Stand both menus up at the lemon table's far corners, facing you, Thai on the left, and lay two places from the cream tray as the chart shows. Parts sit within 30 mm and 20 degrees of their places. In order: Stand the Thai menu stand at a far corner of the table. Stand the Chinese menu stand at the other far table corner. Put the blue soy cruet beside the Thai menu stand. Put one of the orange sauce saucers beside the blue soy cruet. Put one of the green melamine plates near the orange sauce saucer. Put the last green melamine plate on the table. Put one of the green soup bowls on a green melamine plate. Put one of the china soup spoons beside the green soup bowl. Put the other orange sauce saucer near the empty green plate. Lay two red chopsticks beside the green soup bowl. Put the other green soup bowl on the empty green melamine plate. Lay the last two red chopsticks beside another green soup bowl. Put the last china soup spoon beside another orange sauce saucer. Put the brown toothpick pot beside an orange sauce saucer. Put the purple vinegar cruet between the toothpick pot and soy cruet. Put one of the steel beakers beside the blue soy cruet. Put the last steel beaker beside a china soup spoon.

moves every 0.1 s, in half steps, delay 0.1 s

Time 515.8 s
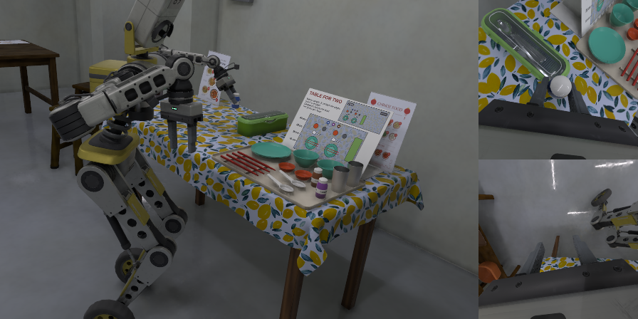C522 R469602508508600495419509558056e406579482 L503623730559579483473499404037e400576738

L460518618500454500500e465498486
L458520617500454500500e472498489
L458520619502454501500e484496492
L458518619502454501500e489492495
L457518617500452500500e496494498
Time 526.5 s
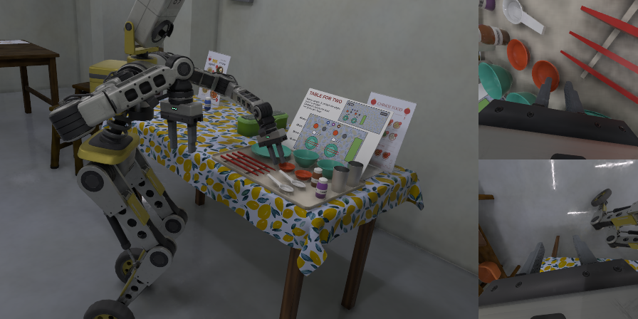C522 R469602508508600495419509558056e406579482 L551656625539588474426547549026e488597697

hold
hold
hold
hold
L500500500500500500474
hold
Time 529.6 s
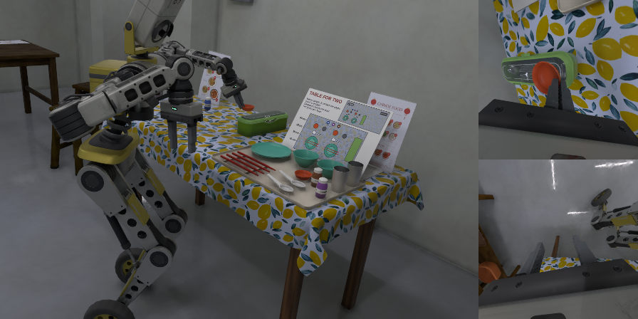C522 R469602508508600495419509558056e406579482 L507626728543588519420547463003e416572741

L435502606500466500500
L430500602500466500500
L425500600502464501500
L420500595502464501500e441492479
L417502592499466502500e446496479
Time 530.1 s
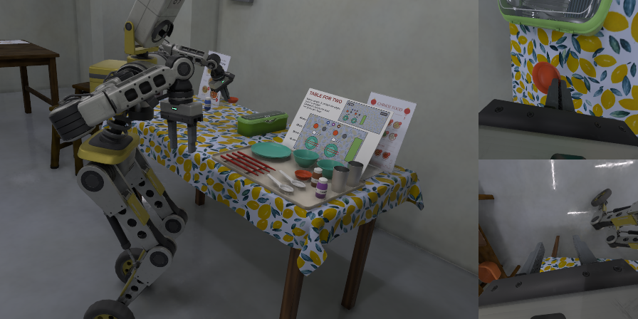C522 R469602508508600495419509558056e406579482 L490627753535588532435547441003e400567737

L417500592500466500500e455492479
L416500591500464500500e461490480
L416500591500464500500e466496482
L416502591500466500500e474498485
L416502591502466501500e483498490
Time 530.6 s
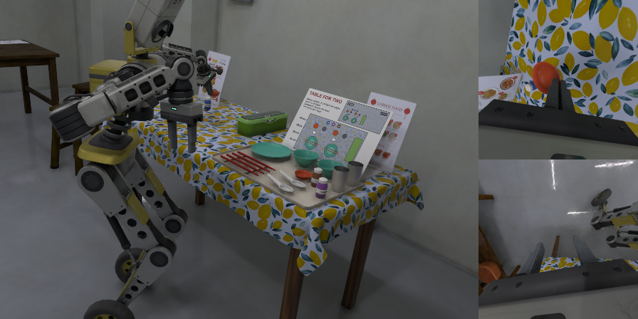C522 R469602508508600495419509558056e406579482 L466627779523588541458547422003e388566732

L416500591502464501500e488498492
L414500590500464500500e496502498
L414500590500466500500e503508504
L416502589502466501500
L417506587502466501500
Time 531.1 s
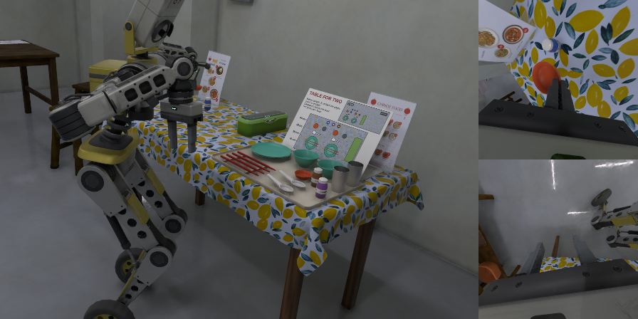C522 R469602508508600495419510558056e406578482 L442627804508588546486547413003e385566730

L421520584499468502500
L430548573500470500500
L450572554502478501500e536542521
L476586528502490501500
L494586508502496501500
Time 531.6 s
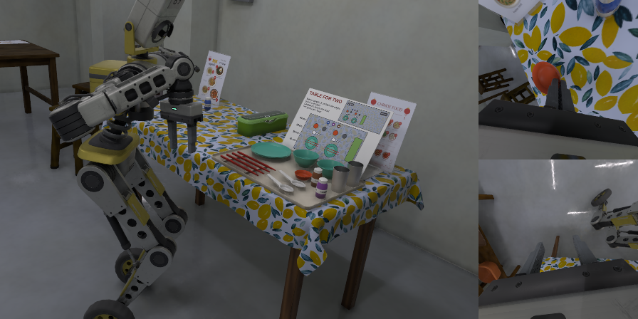C522 R469602508508600495419509558056e406579482 L424640823496589546509546412003e393573735

L502576501
L503560499
L503544499
L503528499
L500512500
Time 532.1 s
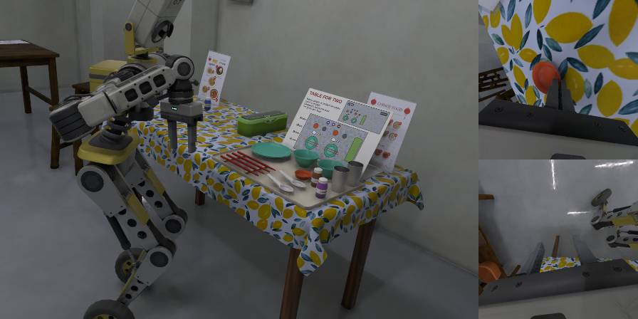C522 R469602508508600495419509558056e406579482 L424657824495588547510547413003e400580737

hold
hold
hold
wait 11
L500502500500500500500
hold
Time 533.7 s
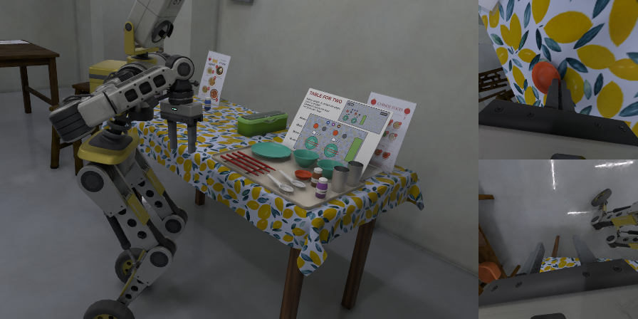C522 R469602508508600495419509558056e406579482 L424657824495588548510548413003e400580737

hold
hold
L500500500500500500500
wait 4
L500502500500500500515
hold
hold
hold
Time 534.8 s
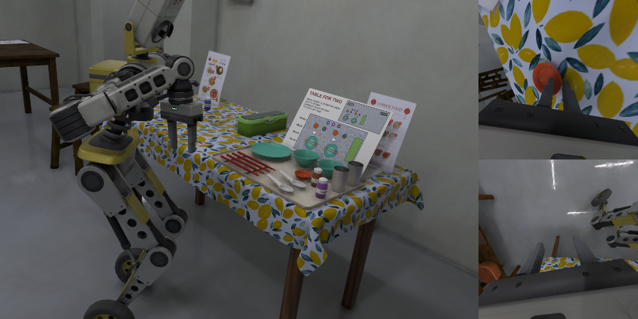C522 R469602508508600495419509558056e406579482 L424657824495588548510548413018e399580737

L503486493498500499500
L505458480496502500500
L518448457496508500500
L546458429496518500500
L569472409494526499500e457470478
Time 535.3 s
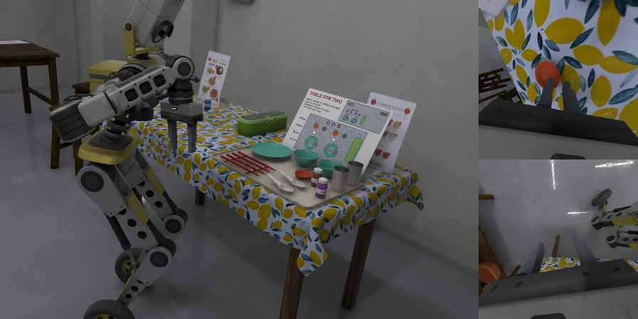C522 R469602508508600495419510558056e406579482 L426650819497589546508546412018e394574736

L575478400491530500500e468480483
L573480400491530500500e479484488
L573482400491530500500
L574484398488530501500
L574484398490530502500
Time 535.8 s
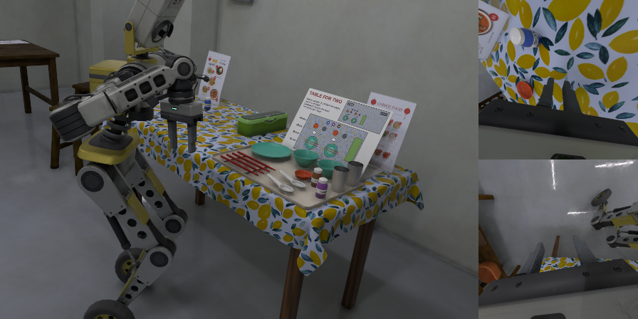C522 R469602508508600495419510558056e406579482 L445643793508592539483540410018e386567731

L574484398490530502500e509496504
L574482398490530502500e512506508
L574482398490530502500
L574482398492530503500
L572482399491530505500
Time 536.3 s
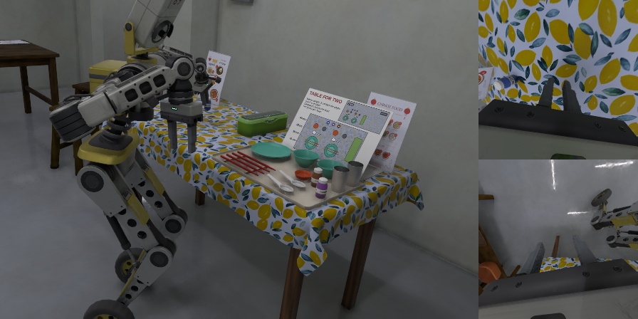C522 R469602508508600495419509558056e406579482 L465638764515595528457532416018e390566733

L571482401491528505500
L572482399493528506500e563518525
L570482398493530506500e570524524
L567480399494530504500e577522520
L563480397494528504500e585520516
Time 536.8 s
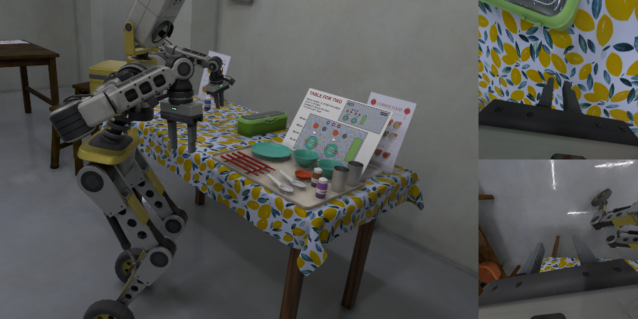C522 R469602508508600495419510558056e406579482 L487632733517597516431523431018e410570740

L561480394495528506500e596524512
L557482392495530506500
L555482391495530506500
L551482391495528506500
L551480391495528506500
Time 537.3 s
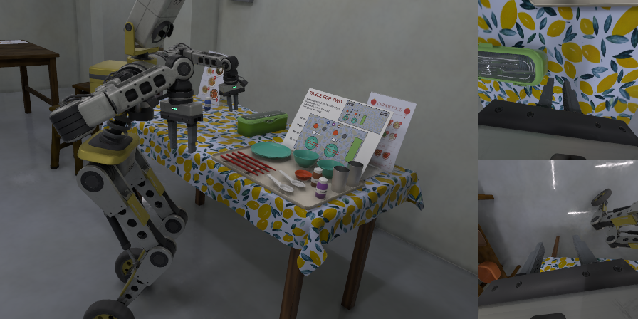C522 R469602508508600495419510558056e406579482 L502627706515599508415517450018e433576741

L551480391497528507500e617512462
L552482389497528507500
L550484389497528507500
L547498394499528506500
L544522401499526506500
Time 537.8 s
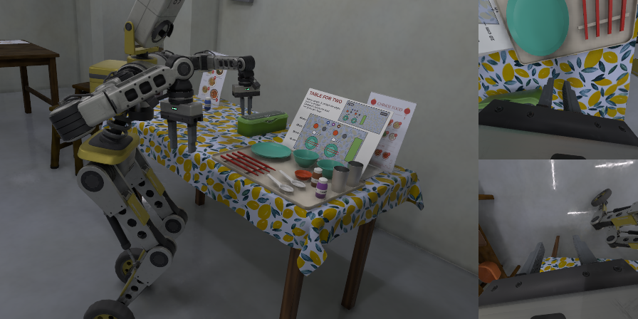C522 R469602508508600495419510558056e406579482 L517622673508600501403508477018e470580725

L534548423498520504500
L519570458499512502500
L508574484
L502566496
L500544500498500499500
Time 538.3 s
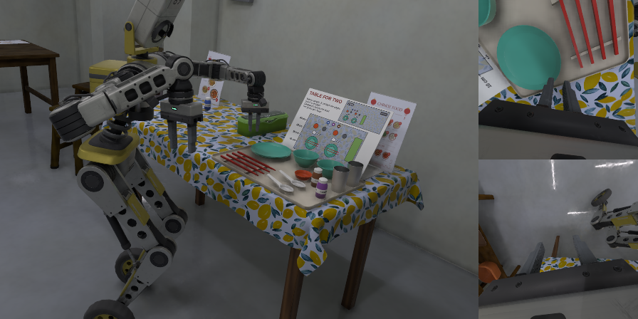C522 R469602508508600495419510558056e406579482 L523635659505600500401505489018e478586716

L499518502
hold
L500500500
hold
L502512501500500500522
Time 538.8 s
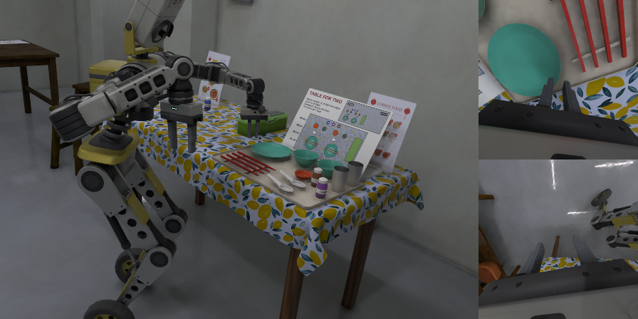C522 R469602508508600495419509558056e406579482 L523641659505600500401505489018e477588717

L504534500
L504550500
L504554500503498499500
L504548500
L503536499
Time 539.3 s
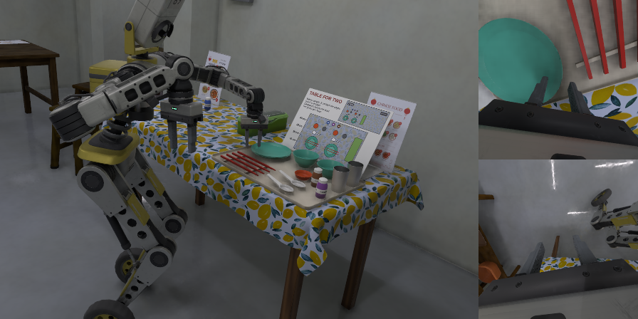C522 R469602508508600495419509558056e406579482 L525653659505600501401505489040e478593715

L500524500
hold
L500502500
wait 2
L500500500500500500460
hold
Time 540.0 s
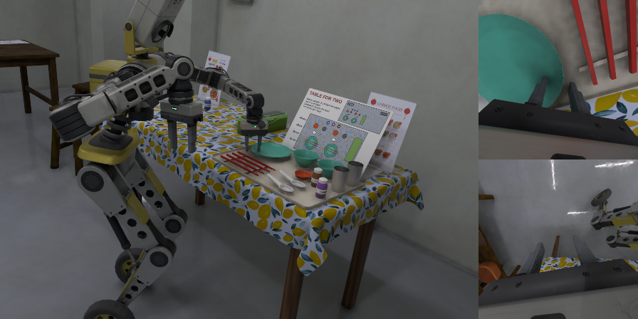C522 R469602508508600495419509558056e406579482 L525656659505600501401506489040e477594715

hold
hold
hold
hold
hold
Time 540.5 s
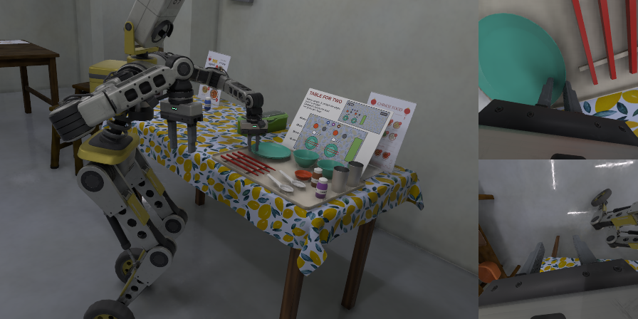C522 R469602508508600495419510558056e406579482 L525656658507600501401507488020e477594715

hold
L496500500
L493490501499502506500
L488484501e504484502
L483484499e499486506
L478488499
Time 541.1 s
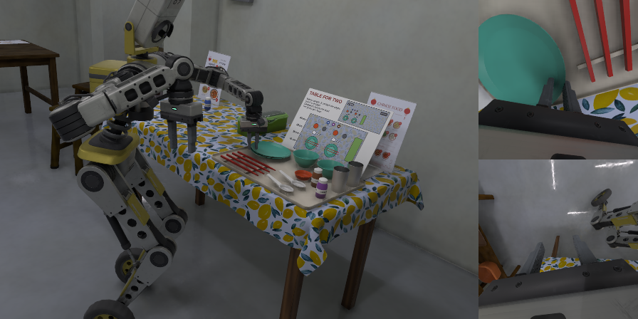C522 R469602508508600495419509558056e406579482 L524653659507600500401507489018e477592716

L475494497
L477500498
L478502499
L482504500
hold
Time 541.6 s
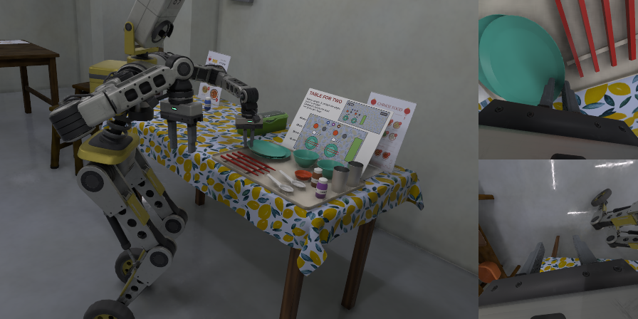C522 R469602508508600495419509558056e406579482 L518651658507600500401507489016e475591718

hold
hold
hold
L497504501500500504513
hold
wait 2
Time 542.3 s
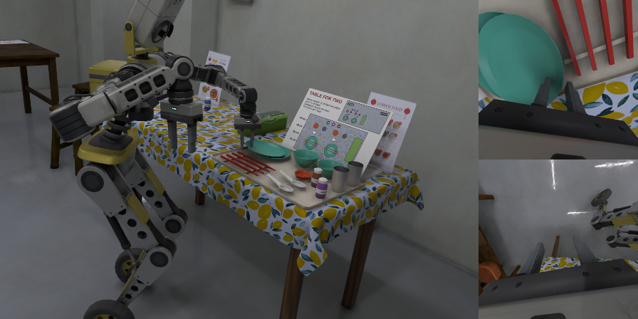C522 R469602508508600495419509558056e406579482 L518651658506600500401506489029e475592718

L498500499502500496500
L498504499503500484500
L500506500505500471500
L501502503505500460500
L502498501506500454500
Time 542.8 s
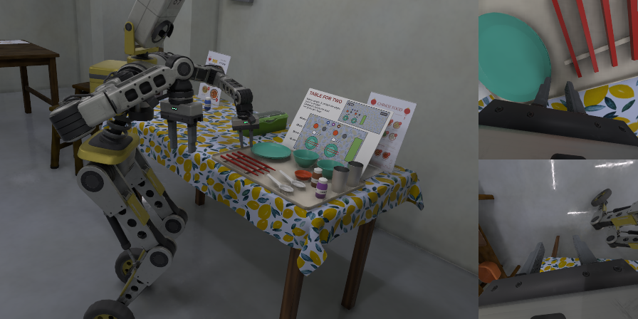C522 R469602508508600495419509558056e406579482 L518652658517598502402518489029e473592720

L502498501506500454500
L501498498504502458500
L502498501504500464500
L502496501502500472500
hold
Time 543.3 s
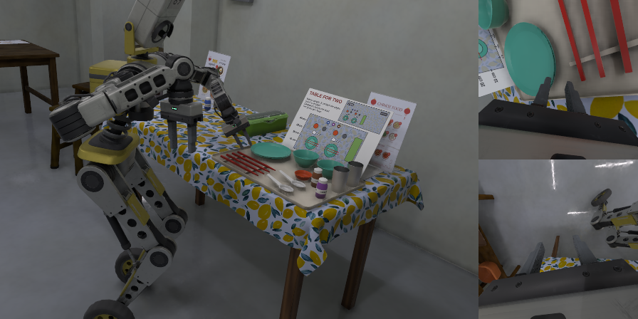C522 R469602508508600495419509558056e406579482 L518651658555583507417555491029e468595723

hold
hold
L501500498500500500472
hold
hold
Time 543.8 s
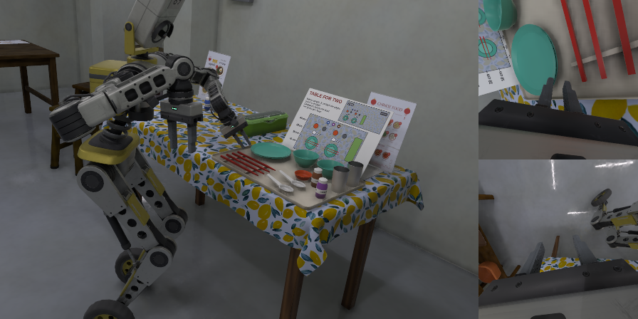C522 R469602508508600495419509558056e406579482 L518651658560580507420560492005e467596723

hold
L500490500
L503466499501500498500
L503436499500500496500
L502410501
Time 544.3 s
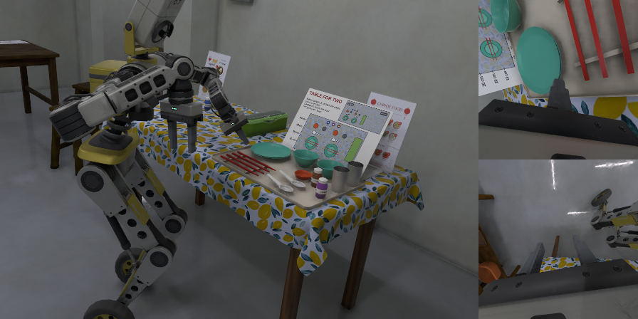C522 R469602508508600495419509558056e406579482 L518646658560579507421561492000e468595724

L499394506501496498500
L498386514500492500500e507448503
L494396537500484500500e493446514
L485420575501470498500
L480448603501456498500
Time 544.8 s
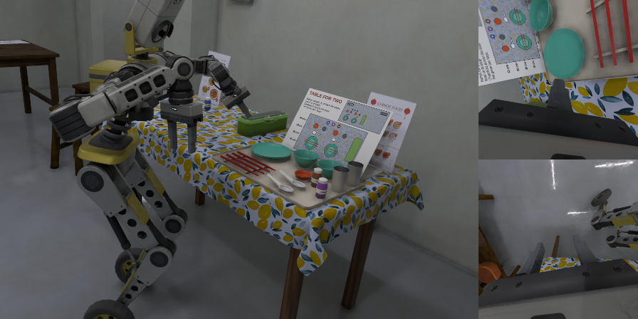C522 R469602508508600495419509558056e406579482 L517618664561578512423562484000e468583726

L477476620501448498500
L475494625503446499500
L471502628504446497500
L471502628504446497500
L470500625503446499500
